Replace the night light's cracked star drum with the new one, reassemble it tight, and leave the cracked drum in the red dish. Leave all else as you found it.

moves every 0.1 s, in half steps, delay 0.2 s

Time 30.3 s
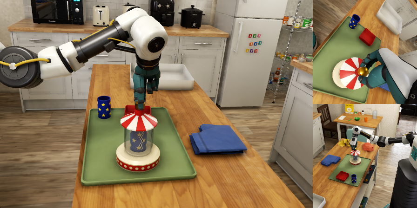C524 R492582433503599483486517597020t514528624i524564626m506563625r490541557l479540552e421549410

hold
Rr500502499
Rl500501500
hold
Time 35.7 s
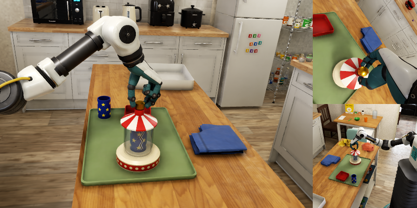C524 R492581433484598492589517542029t515525624i524569626m507569625r490541560l478540554e411564400

R495498498500624500500
R495498498500624500500t500501500m500498500r500500504l501500502
R495496498498600501500t500505500i500496500m500494500l500500501
R496496500498566501500
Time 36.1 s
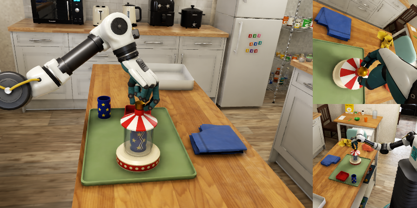C524 R492581433485599508589517459030t515524624i524569625m507570626r490541563l479539558e410567415

R496496500498536501500t500505500m500494500
Rt501499500i500496501m500499500
Rt501504499i500499500m500498499
Rt502509498i499497499m499496498r500500498l500500499
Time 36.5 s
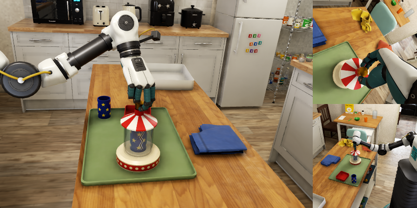C524 R492581433491599514556517419024t514527625i524566625m507565626r490541566l479539559e412563425

Rt502516496i499496498m499493497r500500497l501500497
Rt502516496i499494498
Rm500493498r500500497l501501497
R498496501i499493498r500500497l501501497
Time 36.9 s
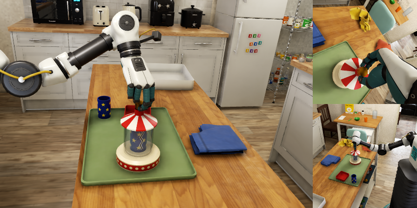C524 R492581433491599514555517418022t514528624i524565625m506564625r490541564l479539558e412563425

hold
Rr500500497l500500498
Rl500500498
hold
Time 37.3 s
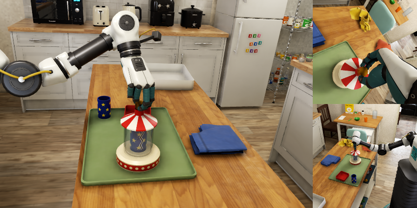C524 R492581433491599514555517418021t514528624i524565625m506563625r490540561l479540555e412563425

R498496501500490500500r500501497l500501498
R501498502500452500500
R503498501500412500500
R501498502500392500500
R500498504500388500500t501515496r499501499l500501499
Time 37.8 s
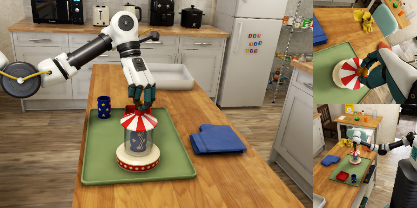C524 R492581433489599512566517426021t514528624i524565625m506563625r490541557l479541552e411564423

R500496504500388500500
R498496505500386500500
R496498506502388499500
R496498506503386501500
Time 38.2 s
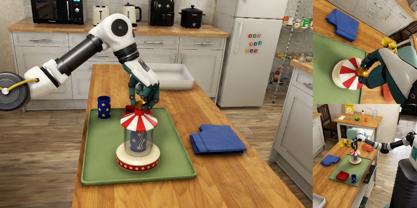C524 R492581433483599500598517495021t514528624i524565625m506562625r490542556l478542551e410567408

R495496504501388502500
R494496502500390500500
R494496502500392500500
R494496502500394500500
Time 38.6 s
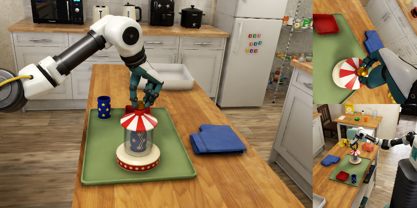C524 R492581433487598488571518568021t514528624i524565625m506562625r490542556l478542551e413561399

R494498501500398500500
R494498501500402500500t500514496i499494498m500496498r500501500
R494496501500432500500t500506498i500498499m500498499
R494496501499476498500t500499500i500501500m500501500r500499500
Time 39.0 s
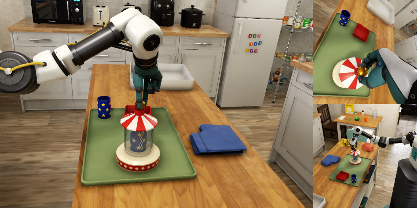C524 R492581433498598482513518598021t515528624i524565625m506562625r490542556l478542551e420552407

R497496499499528498500t500497500i500503500m500503500r500499500
R497496499499570498500t500496500i500504500m500504500
R497496499500594500500
R497496499502602499500t500498500i500501500m500504500r500499502l500499501
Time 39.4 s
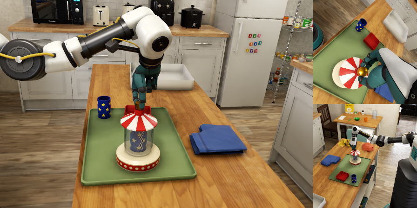C524 R492581434503598483483518597024t514526624i524566625m506564625r490542556l478542551e422548411

R500496500502606499500t501500500r500499506l501497503
R500498500500608500500l501498505
R500496500500610500500i500500501
R499496498500614500500t500501500r500500502
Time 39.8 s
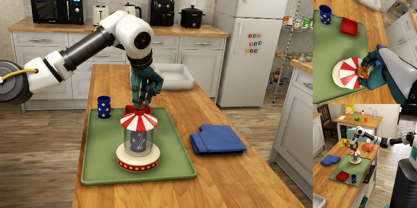C524 R492581433491598485551517585030t514523624i524569625m506568625r490541558l478540552e415559399

R497496499502620499500r500500502l500500502
R497498497500622500500r500500502
R497498497500624500500r500500502l500500502
R497498497500624500500r500500502l500500502
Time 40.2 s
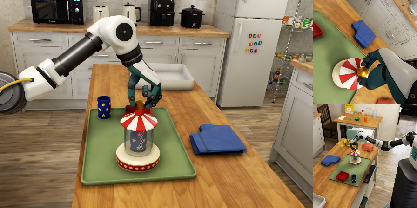C524 R492581433483599497596517521030t515524624i524569626m506569625r490540563l479539556e411566403

R495496498498622501500t500502500i500496500m500498500r500500502l500500502
R493496499498596501500t500505500i500494500m500495500
R494496501498564501500t500501500i500494500
R495496498499534503500t500499500i500494500m500495500
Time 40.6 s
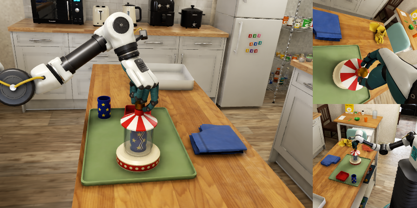C524 R492581433487599512577517439030t515524624i524568626m506569625r490540565l478539559e411566420

Ri500498500m500495500
R498496501500470500500t501506499i499497499m500498499
R497496503500422500500t501513497i499496498m500497498r500500498l501500498
R497496503500394500500t501514497i499494498m500496498r500500497
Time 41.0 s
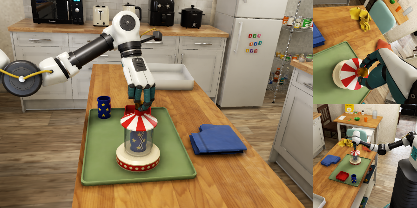C524 R492581433491599514554517418024t515524625i524562626m506564626r490540566l478539559e412563425

R497496503500390500500t500511497l501501497
R499496503500388500500t500512497i499492498m500495498r500500497
R497496503500386500500t500513497m500494498r500500497l501500498
R497496503500388500500l500500498
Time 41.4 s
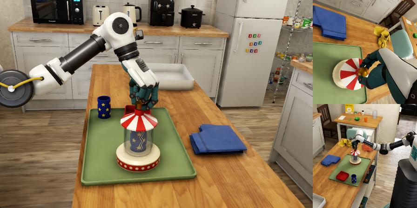C524 R492581433484599506593517467021t516527624i524563626m506564625r490540564l479539557e410567414

R496494502500388500500r500500497l500500498
R494496502502388499500l500500498
R494496502502386499500t499514496i498492497r500501497l500501498
R496496500501390502500
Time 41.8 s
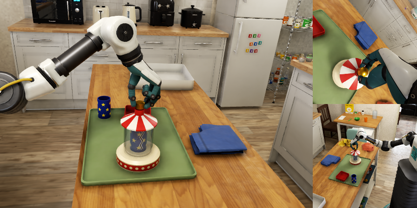C524 R492581433485598491588518545021t516527624i524562626m506563625r490540561l479540554e412564401

R496496500501392502500
R496494500500394500500r500501498l500501498
R496494500500398500500
R496496500500414500500
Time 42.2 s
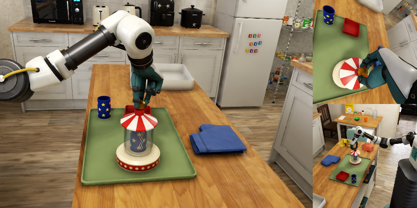C524 R492581433495598483529518594021t516527624i524563625m506563625r490541558l479541552e417556402

R496494500500452500500t498513497r499501499
R496494500
hold
hold
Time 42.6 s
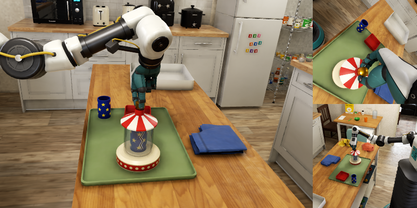C524 R492581433505598483474517595021t516528624i524563625m506563625r490542556l478542551e422546412

R496496500500500500500
hold
hold
hold
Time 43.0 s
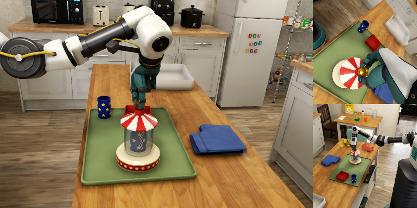C524 R492581433505598484473517595021t515527624i524563625m506563625r490543556l478542551e422546412

R496496500500500500500
hold
hold
hold
R498496501500506500500t499511497i499494498m500495498
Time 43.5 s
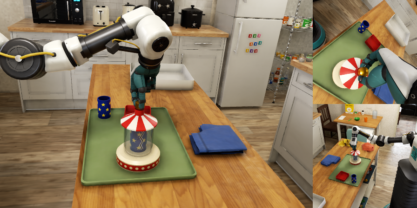C524 R492581433506599484472517595020t515528624i524562625m506564625r490543556l478542551e422546412

R500494500498516501500t500504499i500498499m500498499
R500494500498548501500t500499500i500501500m500501500
R500496500500580500500t500497500i500503500m500503500
R499496498501596497500t500496500i499504500m500504500
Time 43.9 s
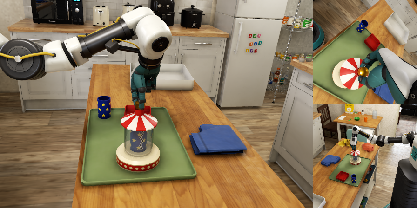C524 R492581433504599483477517596021t515527624i524563625m507564625r490543556l478542551e422547412

R499496498502602499500
R500496500500606500500t500499500
R500496500500610500500
R498496501500612500500i500502500m500501500r500500501l500500501
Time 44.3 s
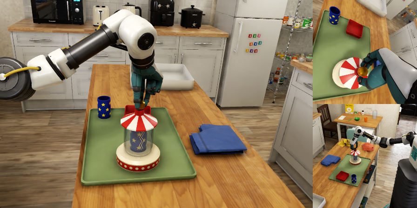C524 R492581433494598484539517591029t515524624i524567625m507568625r490543556l478542551e416557400

R497496499502616499500r500500503l500499504
R497498499502618499500r500499503l500499503
R497498497500620500500r500498507l501498505
R497496497501624502500t500501500l500499503
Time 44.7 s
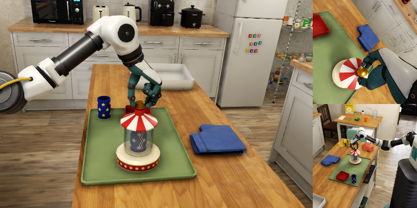C524 R492581433484599494592517534030t515524624i523569625m507569625r490542557l478541552e411565401

R495498498499624503500r500500504l500500503
R495498498498616501500t500505500i500495500m500495500r500500503l501499504
R494496501498588501500t500505500l501499503
R496496500498554501500t500505500i500495500m500495500
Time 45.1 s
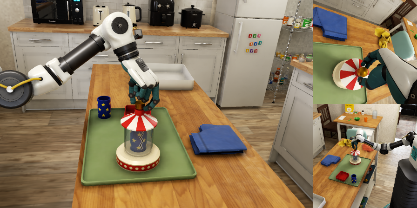C524 R492581433486598510585517451030t515524624i523569625m507569625r490540564l478540557e410567417

R496496500498524501500t500499500i500495500m500499500r500500501
R496496500500500500500i500495500
R498496501501458502500t501505499i500499500m499497499
R499496503501418502500t501511498i499498499m499495498r500500498l500501498
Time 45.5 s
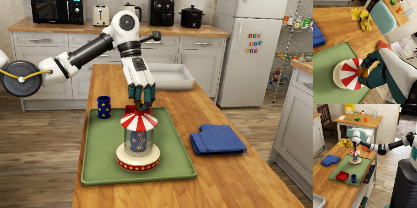C524 R492581433491599514555517418024t514526625i524564626m507566626r490540566l479539559e412563425

R497496503500396500500t501512497r500500497l501500497
R496496502499392498500t500511497i499496498m500496498l501501497
R497496503500392500500t499511497i500495498m500495498r500500497l501501497
R499496503500390500500t498512497i500494498m500494498r500500497
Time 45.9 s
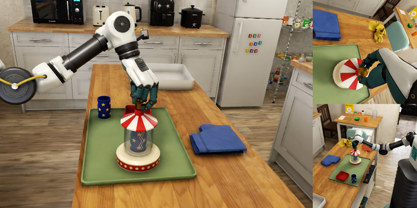C524 R492581433485598508587517454022t516528625i523564626m506564625r490540564l478539558e410567417

R497496503500392500500t498513496i499493498l500500498
R496494502502390499500t498515496m500494498r500500497l500500498
R496496502502390499500l500500498
R496494502500392500500t499514496r500501497l500501498
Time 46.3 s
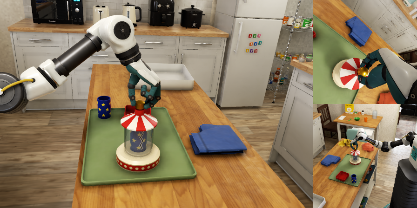C524 R492581433483598496597517519021t516528624i524563625m506564625r490541561l479540555e411565403

R496494502500392500500r500501497l500501498
R496496502500390500500
R496496500502394499500
R496494500500400500500t498514496r500501499l500501499
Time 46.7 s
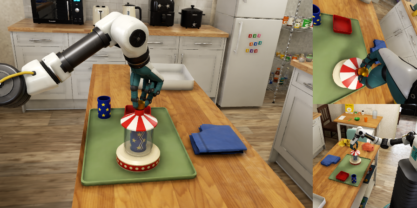C524 R492581433492598484547518586020t516528624i523563625m506564625r490541558l478541552e415558400

R496494502501432502500
R496494502501470502500
hold
hold
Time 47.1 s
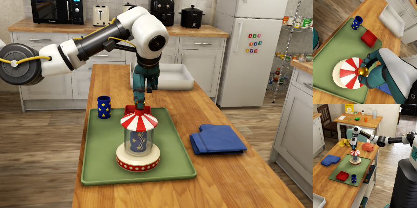C524 R492581433503598483485517597020t516528624i524563625m506564625r490542556l478542551e421548410

Rt497514496r500501499
hold
R498490501
R498488501
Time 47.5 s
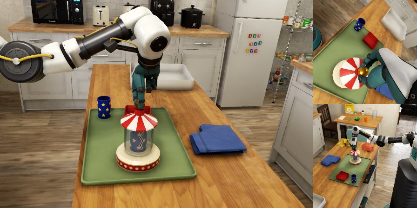C524 R492581433503599483482517597020t516528624i524564625m506564625r490542556l478542551e422548411

R498486501
R496482502499500498500
R496496500500500500500
R496498500500500500500
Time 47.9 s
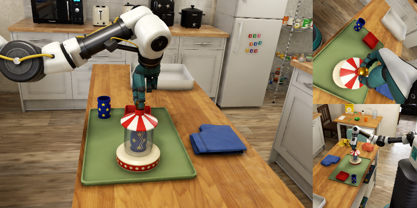C524 R492581433503599483482517597021t515528624i524564625m506565625r490543556l478542551e422547411

hold
hold
hold
hold
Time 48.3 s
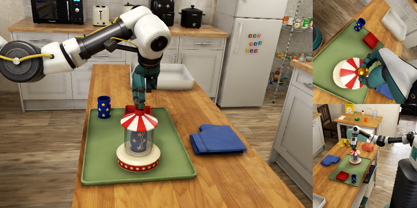C524 R492581433503599483481517597021t514528624i524563625m506565625r490543556l478542551e422547411

R498494505499504498500t499510497i500496499m500494498
R498496505499516498500t499503499i500499499m500498499
R498496505499548498500t500499500i500501500m500501500
R499496503500578500500t500498500i500504500m500504500
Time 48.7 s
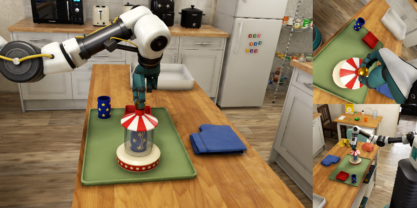C524 R492581433503598483484517597021t514528624i524563625m506564625r490543556l478542551e422548411

R498496501500596500500t500498499i500504500m500505500
R497496499502604499500t501499500i500503500
R498496501502610499500
R497496499502610499500t501500500
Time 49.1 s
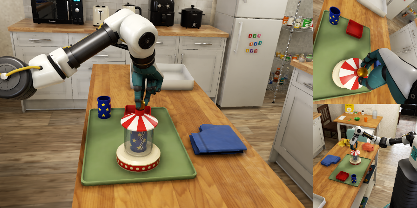C524 R492581434494598483538518591028t513524624i524566625m506568625r490543556l478542551e417556402

R497498499500612500500i500501500r500499502l500499501
R499498498500616500500t501500500r500498506l501498505
R499498498500618500500t501500500i500502500r500499505l500498503
R497496499500618500500r500499503l501498506
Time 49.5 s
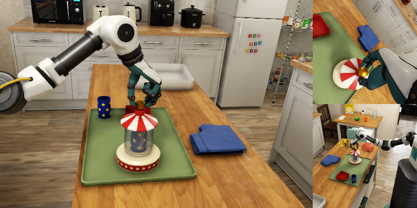C524 R492581433484599494592517535030t514524624i524568625m506569625r490542557l478542551e411564400

R495498498500618500500r500498504
R495496498500618500500l501499504
R495496498501606502500t500505500i500497500m500496500r500500505l500500503
R495496498499576503500
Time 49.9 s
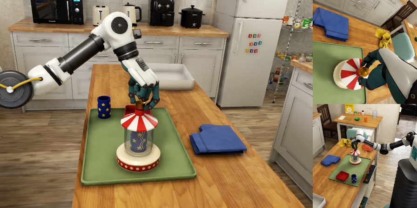C524 R492581433486599509587516454030t515524624i524569625m506569625r490540562l479539558e410567415

R495496498498542501500m500496500
R494496501498518501500t500504500i500497501m500501500
R496496502500490500500t500499500i500497501
R499498503500444500500t501503499i499500500m500497499
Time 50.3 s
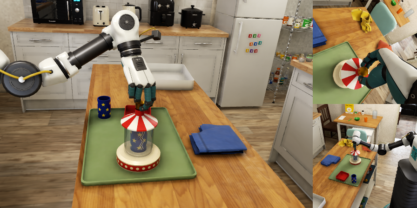C524 R492581433491599514556517419025t515527624i524567625m506567626r490541566l478539560e412563425

R499498503500408500500t501507498i499498498m500493498r500500497l501500498
R497496503498394501500t501508498
R497494503500392500500t500509498i500498499l501500497
R497494503500390500500t499510498i500497500r500500497l501500497
